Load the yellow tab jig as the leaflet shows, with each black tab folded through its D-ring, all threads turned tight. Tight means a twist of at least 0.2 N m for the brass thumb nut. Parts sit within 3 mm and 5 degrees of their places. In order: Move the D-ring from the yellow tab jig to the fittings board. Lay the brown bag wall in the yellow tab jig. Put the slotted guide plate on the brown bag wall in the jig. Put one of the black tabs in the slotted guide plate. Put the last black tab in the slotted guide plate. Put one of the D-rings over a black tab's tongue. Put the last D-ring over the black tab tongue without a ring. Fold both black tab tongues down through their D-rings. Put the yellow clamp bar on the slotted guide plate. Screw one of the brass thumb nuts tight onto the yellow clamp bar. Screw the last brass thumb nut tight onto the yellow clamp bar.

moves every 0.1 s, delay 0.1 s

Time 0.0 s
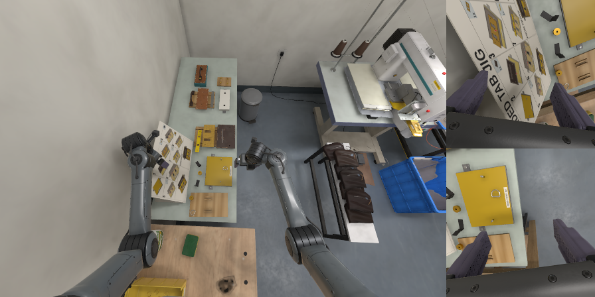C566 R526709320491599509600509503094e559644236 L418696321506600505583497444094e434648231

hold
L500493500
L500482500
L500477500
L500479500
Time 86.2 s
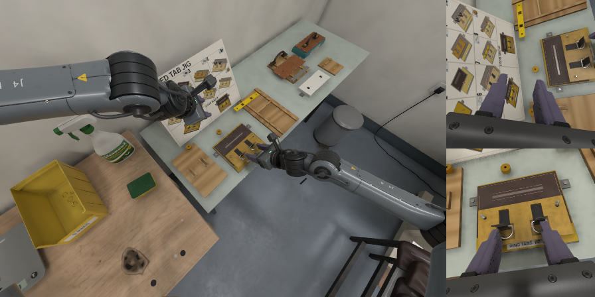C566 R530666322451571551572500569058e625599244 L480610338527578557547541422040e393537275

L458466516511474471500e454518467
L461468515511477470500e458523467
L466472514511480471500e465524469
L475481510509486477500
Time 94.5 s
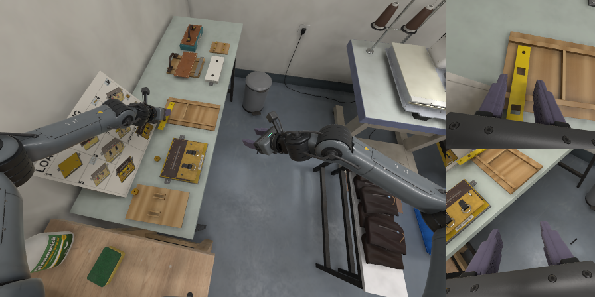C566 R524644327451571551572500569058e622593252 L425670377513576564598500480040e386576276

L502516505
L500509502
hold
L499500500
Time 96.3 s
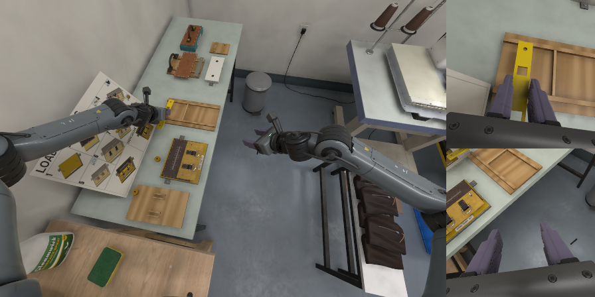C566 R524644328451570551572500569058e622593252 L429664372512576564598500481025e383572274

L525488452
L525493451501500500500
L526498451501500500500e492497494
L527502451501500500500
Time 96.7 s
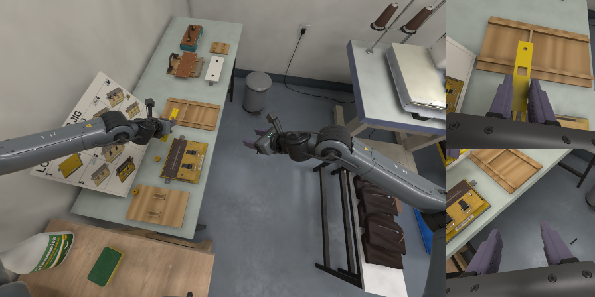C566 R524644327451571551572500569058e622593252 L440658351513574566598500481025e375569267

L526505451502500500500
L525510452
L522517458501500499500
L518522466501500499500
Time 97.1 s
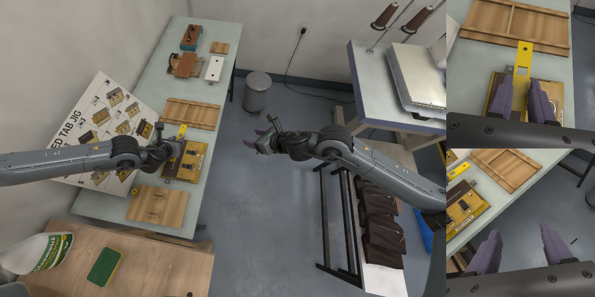C566 R524644327451571551572500569058e622593252 L451659329513572568598501481025e375571267

L511523478e508512506
L505519491
L501510498
hold
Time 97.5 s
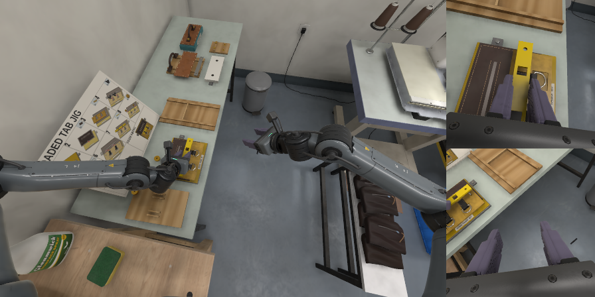C566 R524644327451571551572500569058e622593252 L457669319513572569598500481025e378577269

hold
hold
L500501500501500500500
L500502500e498506497
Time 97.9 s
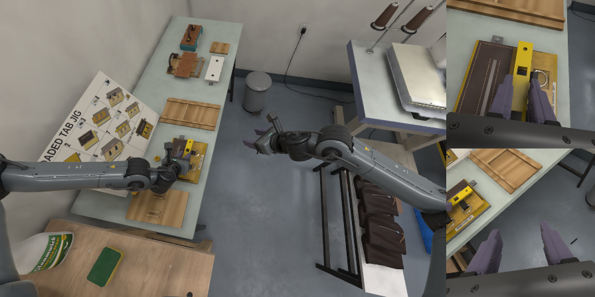C566 R524644327451571551572500569058e622593252 L457670319513571569598500481025e378577269

L500503500e497509495
L500504500e496509495
L500505501e499506498
L500505500
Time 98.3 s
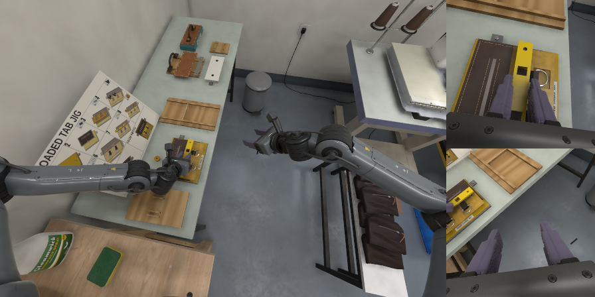C566 R524644327451571551572500569058e622593252 L457671319513571569598500481025e377580267

hold
L500501500
hold
hold
L500503500
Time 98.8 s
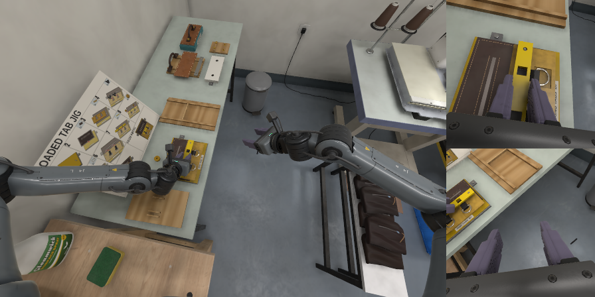C566 R524644327451571551572500569058e622593252 L457672319513571569598500481025e377581267

L500505500500500500510
L500504500500500500508
hold
hold
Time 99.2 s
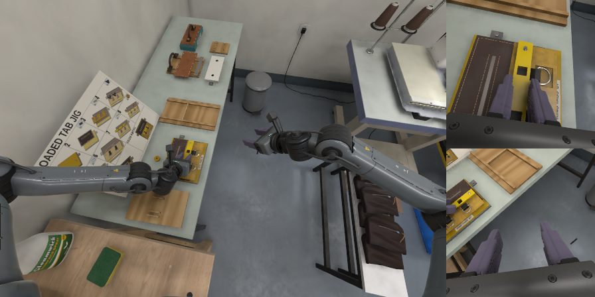C566 R524644327451571551572500569058e622593252 L457674319513571569598500481025e377582268

hold
hold
hold
hold
L497490496497497498500
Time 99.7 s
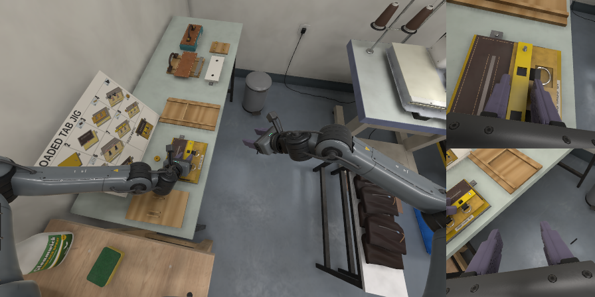C566 R524644327451571551572500569058e622593252 L457674319513571569598500481033e377582268

L492480493493494495500
L483482495488488492500
L476487498483482489500e492487493
L471490500479477488503
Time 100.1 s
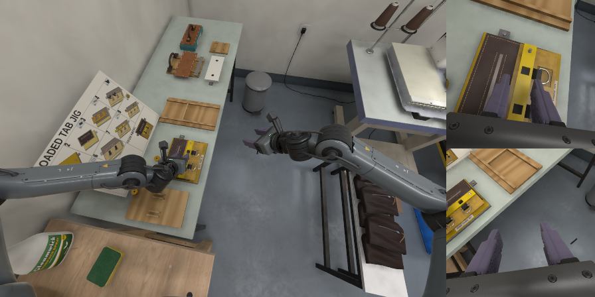C566 R524644327451571551572500569058e622593252 L453668317512577563599491492033e373579264

L466494501476472489500
L462498501475468490505
L462501502475467492500
L464504502476467495500
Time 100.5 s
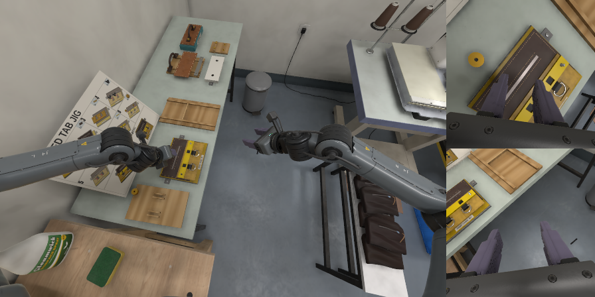C566 R524643327451570551572500569058e622593252 L439665317507592537591479537038e371574262

L467509502477467498500
L474512501481472500500e514499515
L484514500487481501500e513502513
L491512500493489501500
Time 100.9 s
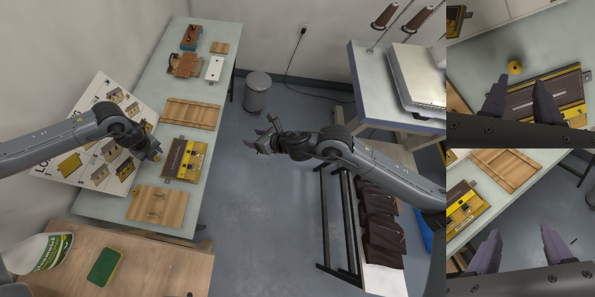C566 R524644328451570551572500569058e622593252 L424668318501600506561494579038e374573266

hold
hold
hold
hold
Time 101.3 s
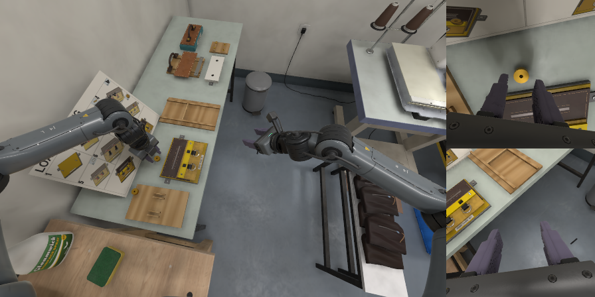C566 R524644327451571551572500569058e622593252 L422671318500600500553500585038e376574268

L500510501500504500500
L500519501500507500500
L500520500500505500500
L500517500
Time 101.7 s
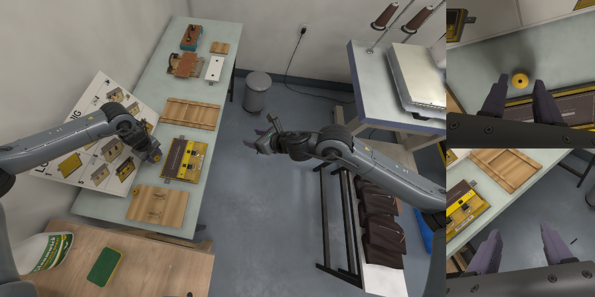C566 R524644327451571551572500569058e622593252 L422677318500600500558500581038e377576269

L499511500
hold
hold
L500499500500500500462
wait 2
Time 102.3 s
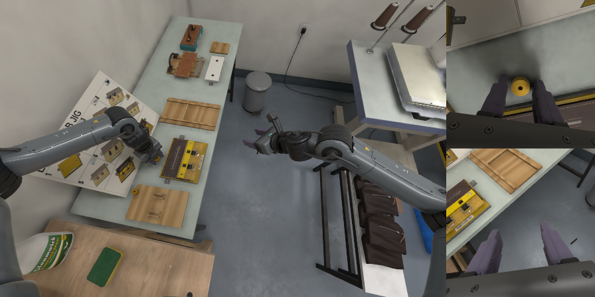C566 R524644327451571551572500569058e622593252 L422680318500600500559500581038e378578269

hold
hold
hold
hold
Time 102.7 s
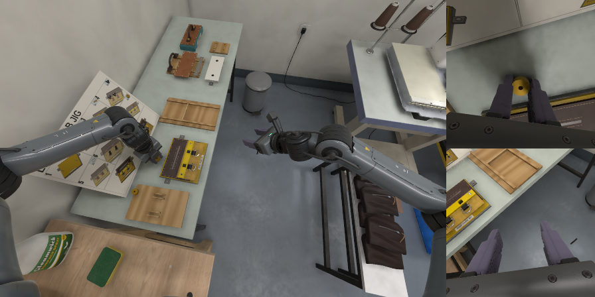C566 R524644327451571551572500569058e622593252 L422680318500600500559500581025e378578269

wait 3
L502488500500496500500
L504477498500489500500
L510474493500476500500
L517477489500464500500e499493500
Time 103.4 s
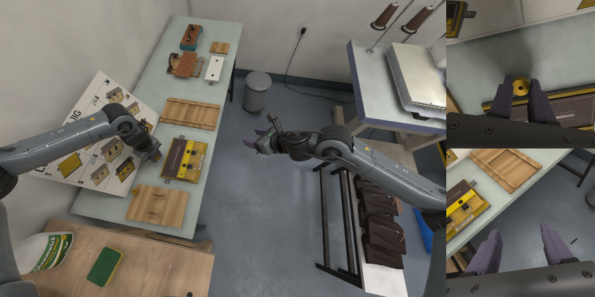C566 R524644327451571551572500569058e622593252 L423675318500600500552500585025e377577269

L521482487500459500500e503489504
L523487486499458500500e506485507
L523491485499457500500e508485509
L523493485500457500500e508490508
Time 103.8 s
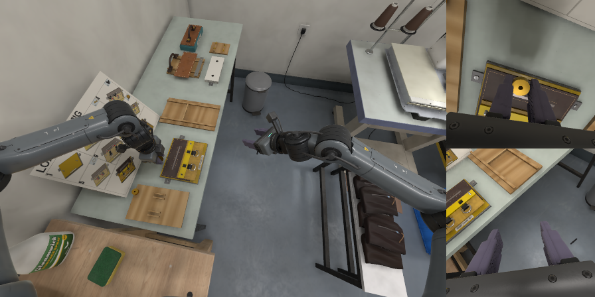C566 R524644328451571551572500569058e622593252 L432668312500600500496500600025e378573270

L524495485500458500500e508496507
L524497485500458499500e511494510
L523500485500457499500e511497509
L522501486500457500500e512503509
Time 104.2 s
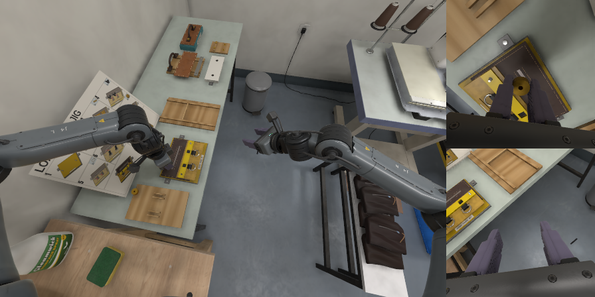C566 R524643327451571551572500569058e622593252 L442664305500600500436500577025e382568274

L520505487500459500500
L518508488500462500500
L512511493500473499500
L506513497500484499500
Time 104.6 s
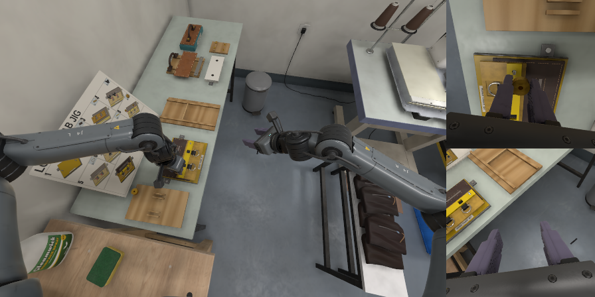C566 R524643327451571551572500569058e622593252 L451666299500600500403500525025e387572277

L502508499
L501502499500498500500
L500500500
hold
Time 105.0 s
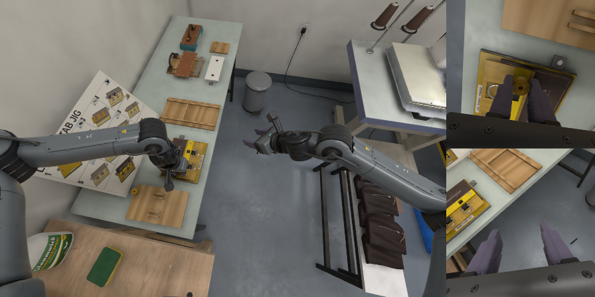C566 R524643327451571551572500569058e622593252 L453670298500600500401500511025e388575277

hold
L500501500
L500502500
L500503499
L500504500
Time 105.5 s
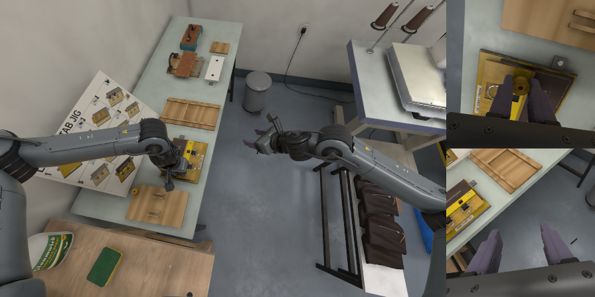C566 R524643327451571551572500569058e622593252 L453671298500600500401500511025e388575277

L499505500
L499504500
L500502500
hold
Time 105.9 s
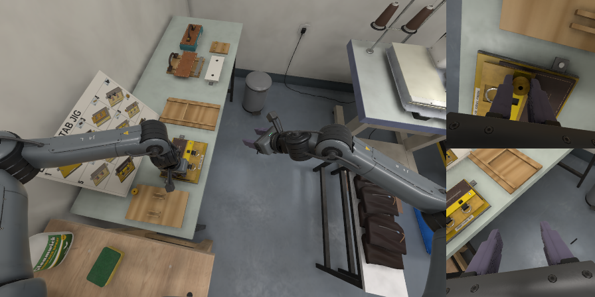C566 R524643327451571551572500569058e622593252 L453672298500600500401500511025e388576277

hold
L500500500500524500500e502493502
L500500500500549500500
L500500500500557500500
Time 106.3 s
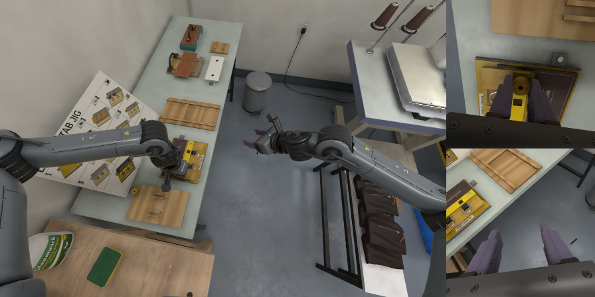C566 R524644328451570551572500569058e622593252 L453673298501600500407500536025e389575278

L500500500500557501500e505491504
L500500500500558501500
L500500500500558500500
L500500500501557500500e502489502
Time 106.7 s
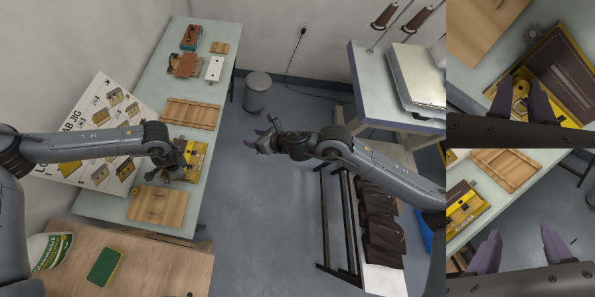C566 R524644327451571551572500569058e622593252 L453673298500600500468500595025e390571279

L500500501501558500500
L500500501500558500500
L500500501501557500500e505489503
L500500501501557500500
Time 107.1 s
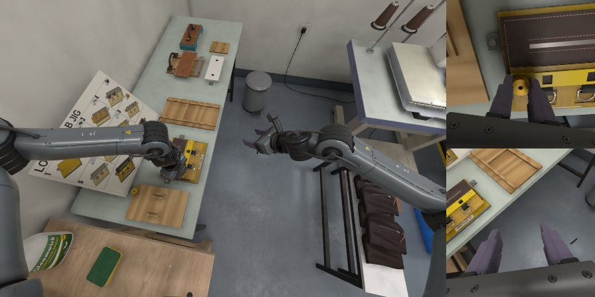C566 R524643327451571551572500569058e622593252 L453673298500600500553500585025e391567280

L500500501500558500500
L500500501500558500500
L500500501501557500500
L500500501501557500500e503498501
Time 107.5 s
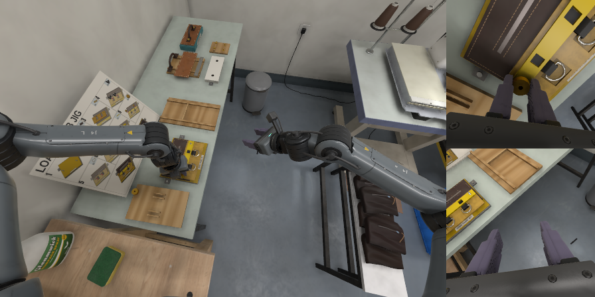C566 R524644327451571551572500569058e622593252 L453673298500600500599500513025e393563281

L500500501501558500500
L500500501500558500500e500501500
L500500501500557501500
L500500501501557500500e500499500
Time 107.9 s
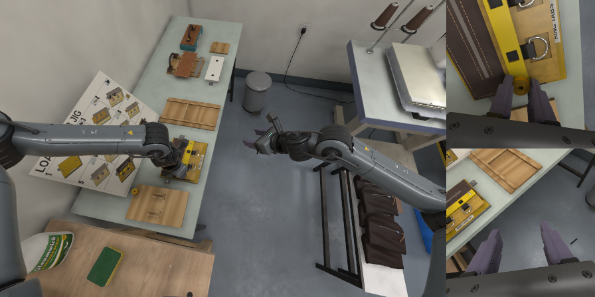C566 R524644327451571551572500569058e622593252 L453673298500600500573500431025e394562281

L500500501501558500500e498502499
L500500501500558500500
L500500501500558500500e500501500
L500500501501558500500
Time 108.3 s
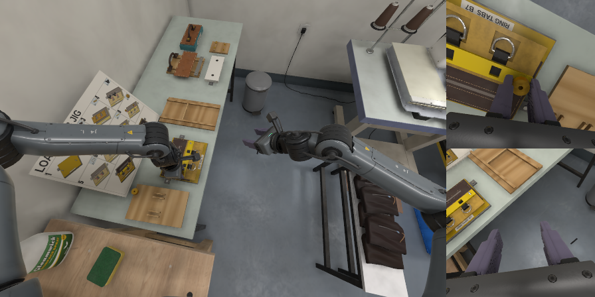C566 R524644327451571551572500569058e622593252 L453673298500600500493500400025e394561282

L500500500500558500510
L500500500500557500508
L500500500500553500500
L500500500500533500500
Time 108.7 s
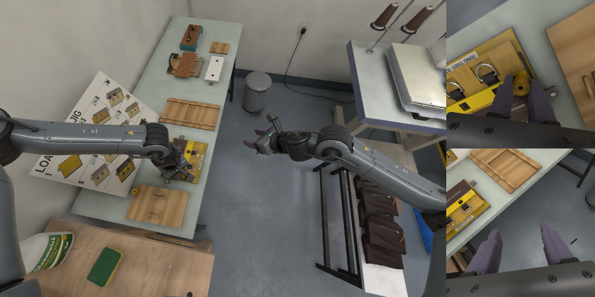C566 R524644327451571551572500569058e622593252 L453673298501600500419500441025e395560282

L500500500500512500500
L500500500
hold
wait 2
L500500500500475500500
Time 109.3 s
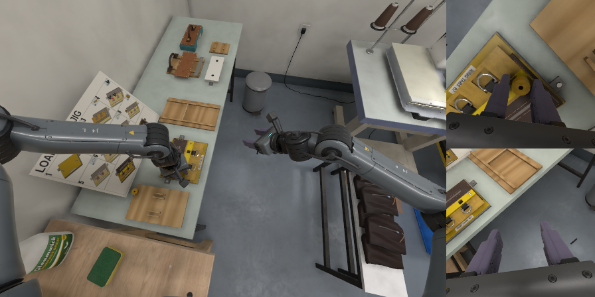C566 R524644327451571551572500569058e622593252 L453673298500600500409500459033e396558282

L500500500500450500500
L500500500500443500500
L500500500500443500500
L500500500500442500500e495510497
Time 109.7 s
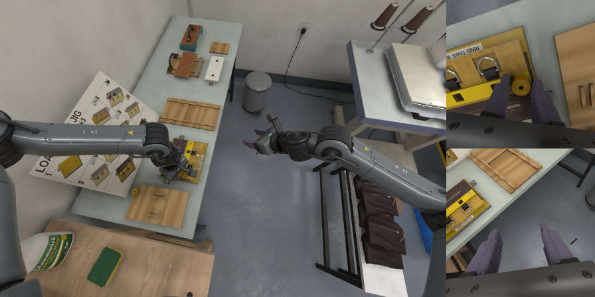C566 R524644327451571551572500569058e622593252 L453673298500600500448500415033e394562281

L500500500500442500500
L500500500500442500500
L500501499500442500500e496509498
L500500500500442500500
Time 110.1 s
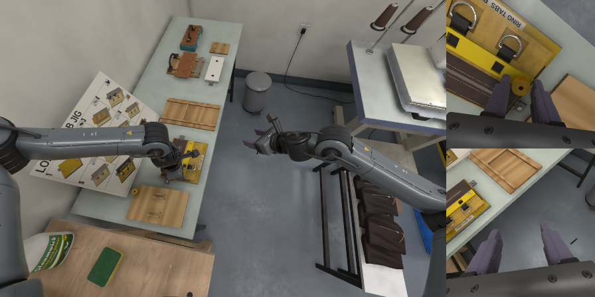C566 R524644327451571551572500569058e622593252 L453673298500600500533500406033e392567280

L500499501500442500500
L500500500500442500500
L500501499500442500500e498508498
L500500500500442500500
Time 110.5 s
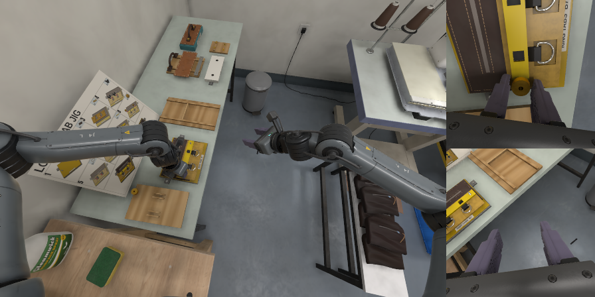C566 R524643327451570551572500569058e622593252 L453672298500600500594500467033e390571279

L501500501500443500500
L500501500500442500500
L500500500500442500500e498507498
L499500500500442500500
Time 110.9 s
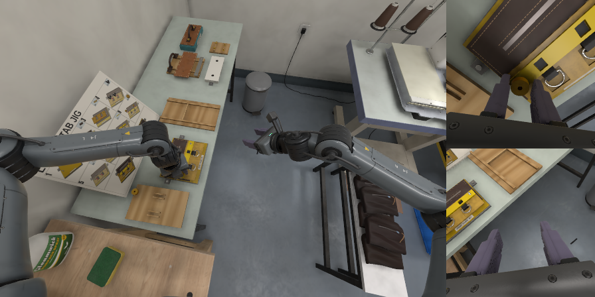C566 R524644327451571551572500569058e622593252 L453673298500600500585499552033e389575278

L500499500500442500500e501497501
L500500499499442500500
L500500501500442500500e500502500
L500501500500442500500e500496501
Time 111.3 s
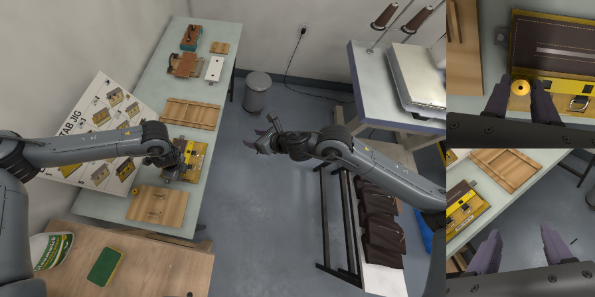C566 R524644328451570551572500569058e622593252 L453673298500600500513500599033e389576278

L500500499500443500500
L501499501500442500500e499503499
L500500500500442500481e499503499
L500500500500442500500e499503499
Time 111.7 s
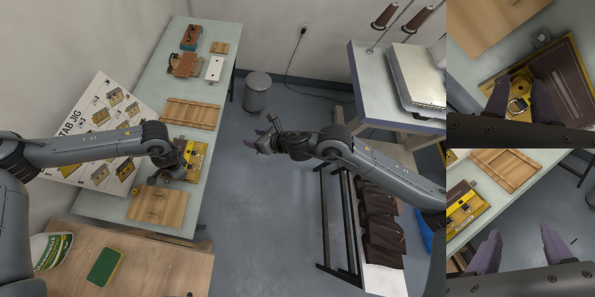C566 R524644327451571551572500569058e622593252 L453673298500600500432500573033e389576278

L500501499500450500500
L500500500500491500500e499498500
L500500500500535500500
L500500500500555500500
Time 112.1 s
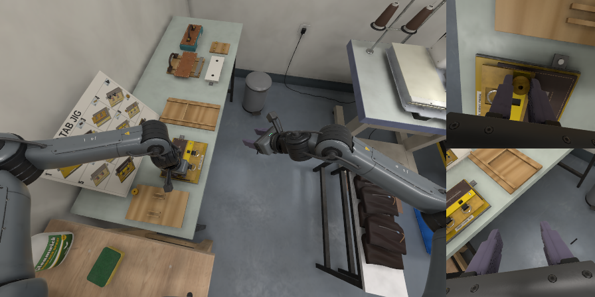C566 R524644327451571551572500569058e622593252 L453673298500600500403500524025e388577277

L500500500500558500500e501491502
L500500500500558500500
L500500500500558500500
L500500500500558500500e504491503
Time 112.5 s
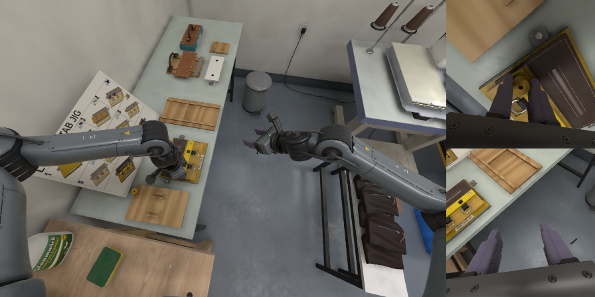C566 R524643327451571551572500569058e622593252 L453673298500600500455500590025e389573278

L500500500500558500500
L499500501500558500500e504488503
L499500501500558500500
L499500501501558500500
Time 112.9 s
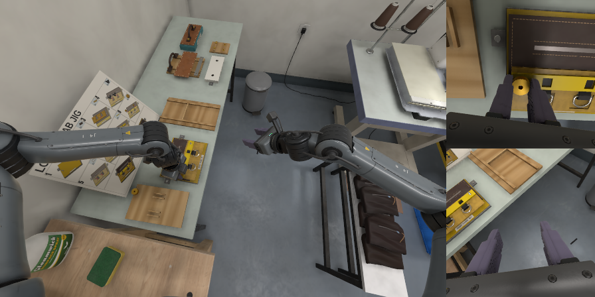C566 R524644327451571551572500569058e622593252 L453673298501600500542500591025e391569280

L500500501501558500500
L500500501501558501500e506487504
L500500501501558500500
L500500501500558500500
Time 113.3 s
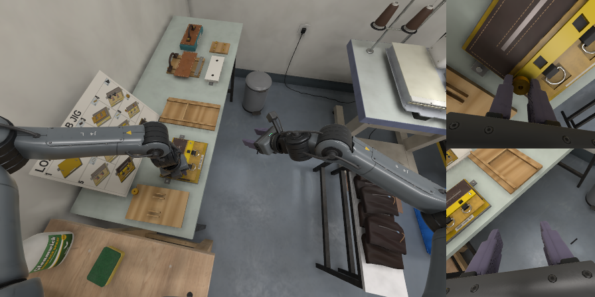C566 R524644327451571551572500569058e622593252 L453673298500600500597500525025e393565281

L500500501500558500500
L500500501501558500500e500499500
L500500501501558500500
L501500501500558500500e500503500
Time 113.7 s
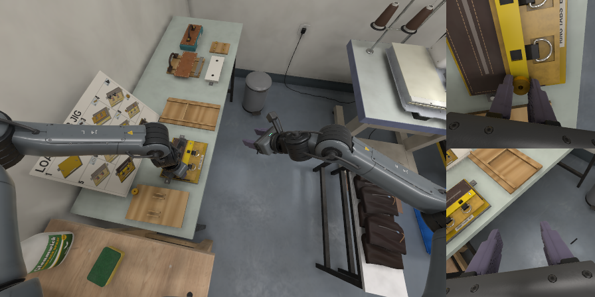C566 R524644327451571551572500569058e622593252 L453673298500600500580500440025e394562281

L501500501500558500500
L501500501501558500500e500499500
L501500501500558500500e499500500
L501500501500558500500
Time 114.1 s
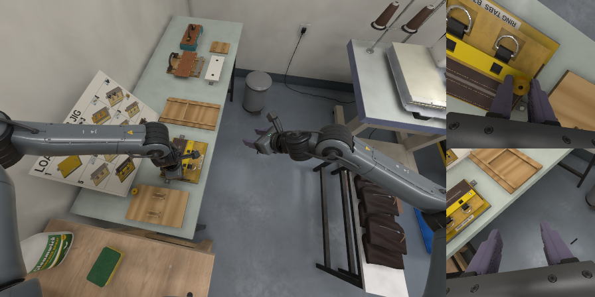C566 R524643327451571551572500569058e622593252 L453673298500600500504500400025e394561282

L501500500500558500510
L501500500500558500508
L501500500500554500500
L500500500500533500500
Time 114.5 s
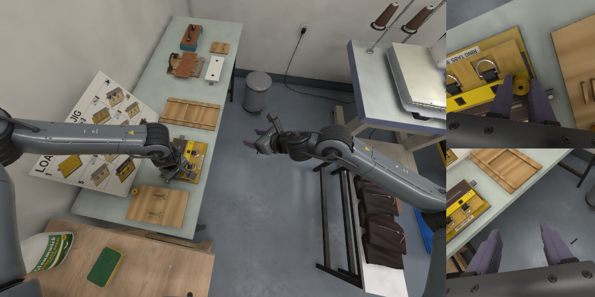C566 R524644328451571551572500569058e622593252 L453673298500600500425500434027e396559282

L499500500500511500500
hold
hold
hold
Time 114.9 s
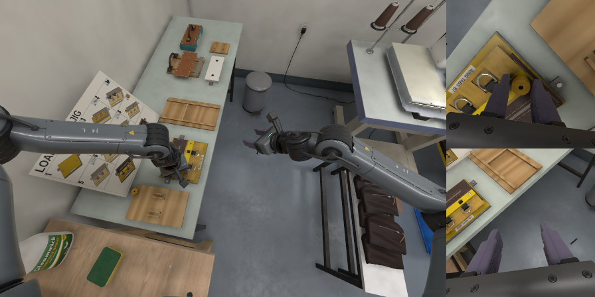C566 R524644327451571551572500569058e622593252 L453673298500600500409500458033e396558282

L500500500500500500500
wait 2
L500500500500475500500e500502500
L500500500500451500500
L500501500500443500500
L500501499500442500500
